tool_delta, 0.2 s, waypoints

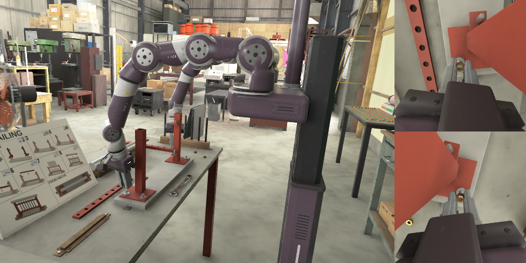R -97 448 1438, 2 96 -28, -100 0 -9, 16. L -239 458 987, 15 96 24, 84 1 -55, 16. Base. Camera 527, 1 24 97, 100 -5 0

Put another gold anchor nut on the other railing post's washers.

R499500501500500500484 L498500509499500500484 B500500500
